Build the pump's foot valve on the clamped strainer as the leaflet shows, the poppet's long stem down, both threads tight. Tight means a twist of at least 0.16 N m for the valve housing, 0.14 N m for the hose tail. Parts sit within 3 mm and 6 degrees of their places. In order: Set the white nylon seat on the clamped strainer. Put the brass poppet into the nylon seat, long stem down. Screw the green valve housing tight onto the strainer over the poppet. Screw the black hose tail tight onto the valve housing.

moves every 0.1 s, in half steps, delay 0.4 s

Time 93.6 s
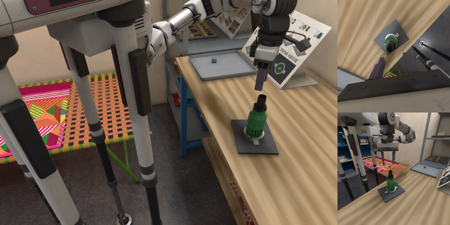C538 R562594407500600499452500412050e531557489

R485492498
hold
hold
hold
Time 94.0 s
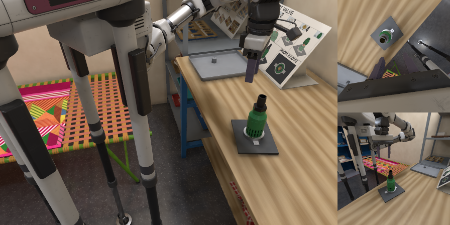C538 R553587405500600500452500412050e530552489

hold
hold
hold
hold
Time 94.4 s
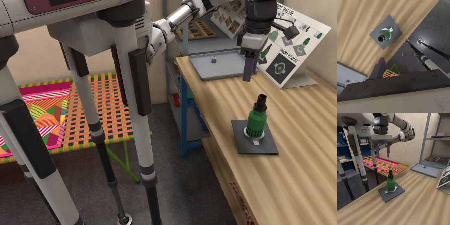C538 R552586405500600500452500412050e529552489

hold
hold
hold
hold
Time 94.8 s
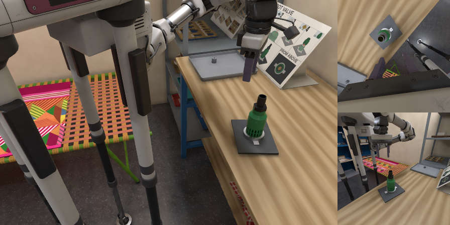C538 R552586405500600500452500412050e530552489

done
